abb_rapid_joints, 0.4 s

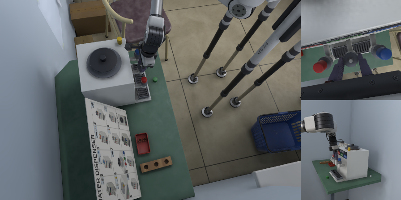R joints 50 102 -96 119 -94 76 -104, 707 62 184, 20 -3 -98, -10 -100 1, 36. Torso joints 675. Base. Camera 868 558 1121, -15 -32 -94, -95 30 5
MoveAbsJ [49.7,101.9,-95.9,118.7,-93.9,76.4,-104.3], vmax, fine, tool0;
g_MoveTo 35.6;
Set_torso [674.5];
Set_base [0.0,0.0,0.0];

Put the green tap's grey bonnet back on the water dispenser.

MoveAbsJ [49.5,101.2,-97.1,118.7,-95.2,75.7,-103.8], vmax, fine, tool0;
g_MoveTo 46.9;
Set_base [-0.1,-0.1,0.0];
